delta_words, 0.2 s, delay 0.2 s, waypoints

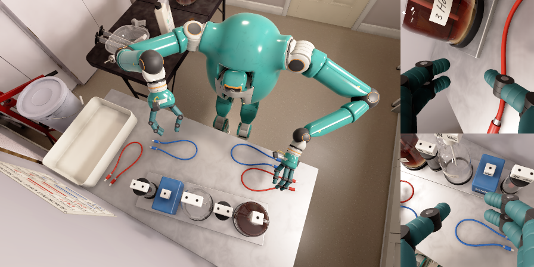R -177 629 312, 7 80 -59, -99 0 -11, 40, tips 0 -29 146, 12 28 147, -12 28 147. L 258 921 162, -43 48 -77, -9 82 56, 40, tips 0 29 145, 12 -28 147, -12 -28 147. Base. Camera 1006, -9 90 42, 100 10 0

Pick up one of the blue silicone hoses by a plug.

R right 1 down 1 close 1t500500500i500500500m500500500 L left 5 down 15 away 35 tipaway 14 tipright 12 open 1t500500500i500500500m500500500 B499500500
